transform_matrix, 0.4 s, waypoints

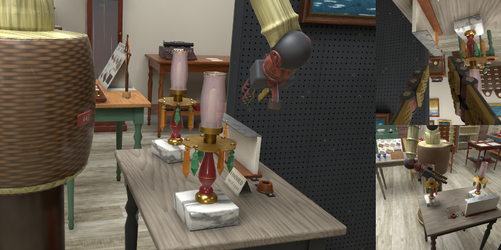R 558 266 307, -32 79 -52, -92 -38 -1, 31. Base. Camera 683 -865 524, -25 93 -26, 96 27 6
matrix: 0.205 -0.924 -0.322 0.558 -0.479 -0.382 0.790 0.266 -0.853 -0.008 -0.521 0.307; gripper: 0.031
base: 0.000 0.000 0.000

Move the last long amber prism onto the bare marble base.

matrix: 0.229 -0.910 -0.345 0.451 -0.488 -0.414 0.768 0.375 -0.842 -0.007 -0.539 0.312
